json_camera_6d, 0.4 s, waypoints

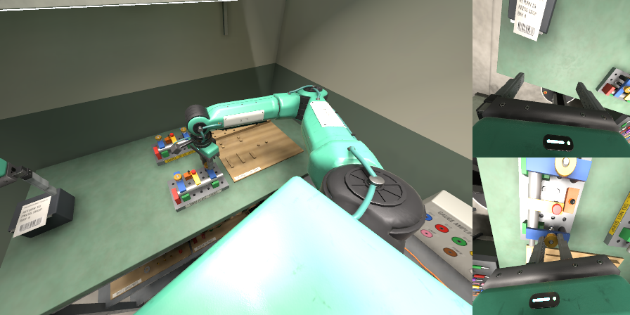R -114 27 625, 0 66 75, -74 -50 45, 26. L -511 111 369, 0 66 75, 77 -48 43, 110. Base. Head -40 48. Camera 1444, 0 -66 -75
{"right": {"position": [-0.114, 0.027, 0.625], "rotation": [-0.673, 0.556, -0.488, -0.740, -0.502, 0.447], "gripper": 0.026}, "left": {"position": [-0.511, 0.111, 0.369], "rotation": [-0.641, -0.575, 0.509, 0.768, -0.478, 0.426], "gripper": 0.110}, "base": [0.000, 0.000, 0.000], "head": [-0.695, 0.843]}

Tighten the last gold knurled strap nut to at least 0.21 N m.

{"right": {"position": [-0.113, 0.027, 0.625], "rotation": [-0.864, 0.379, -0.332, -0.503, -0.645, 0.575], "gripper": 0.000}, "left": {"position": [-0.511, 0.111, 0.369], "rotation": [-0.641, -0.575, 0.509, 0.768, -0.479, 0.426], "gripper": 0.110}, "base": [0.000, 0.000, 0.000], "head": [-0.694, 0.843]}
